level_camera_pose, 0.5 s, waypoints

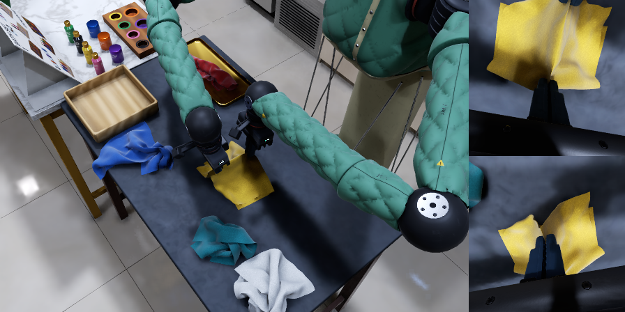R -48 1009 686, 12 99 7, -52 0 85, 2. L 47 1008 742, -12 99 -8, -52 1 85, 2. Base. Camera 1104, 0 81 58, 100 0 0
R488752421512599507448500585002 L512752436488599492448501585002 B500500500

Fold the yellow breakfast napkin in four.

R487738422512599507451500587004 L512738436488599493451500587003
